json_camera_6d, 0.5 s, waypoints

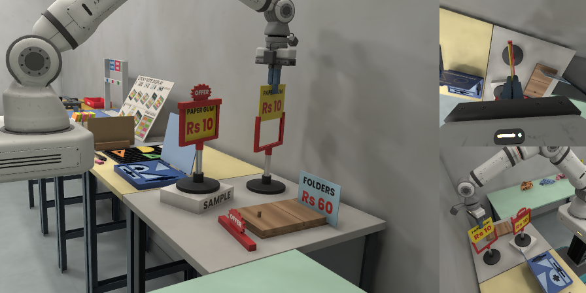R 160 -170 1243, -5 97 23, 80 18 -58, 1. Base. Camera 423, 4 -97 -23
{"arm": {"position": [0.160, -0.170, 1.243], "rotation": [0.600, -0.157, 0.785, 0.799, 0.176, -0.576], "gripper": 0.001}, "base": [0.000, 0.000, 0.000]}

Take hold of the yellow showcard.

{"arm": {"position": [0.157, -0.112, 1.257], "rotation": [0.600, -0.155, 0.785, 0.799, 0.176, -0.575], "gripper": 0.003}, "base": [0.000, 0.000, 0.000]}
